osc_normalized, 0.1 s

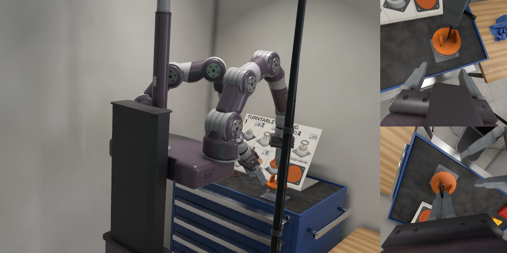R 472 -190 157, -1 0 -100, -65 76 0, 4. L 380 -149 101, 52 -26 -82, -44 -90 0, 81. Base. Camera -1048 -1006 701, 73 64 -24, 67 -74 6

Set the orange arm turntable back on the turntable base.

[-0.002, 0.002, 0.000, 0.001, 0.001, 0.350, 1.00, 0.000, 0.000, 0.000, 0.000, 0.000, 0.000, -0.72, 0.000, 0.000, 0.000]
